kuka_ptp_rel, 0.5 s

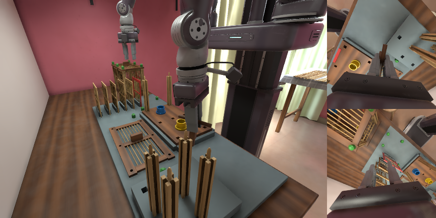R joints 36 26 26 99 0 29 -81, 370 -411 1047, 0 0 -100, -71 70 0, 34. L joints -3 48 21 99 -9 17 -51, 412 178 926, -8 5 -100, 90 44 -5, 15. Torso joints 853. Base. Camera 650 434 1137, -45 -79 -43, -86 51 -3

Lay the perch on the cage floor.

L: PTP_REL {A1 -7.31, A2 -0.89, A3 -0.61, A4 0.50, A5 15.37, A6 4.54, A7 11.50}
L: GRIP(0.0)
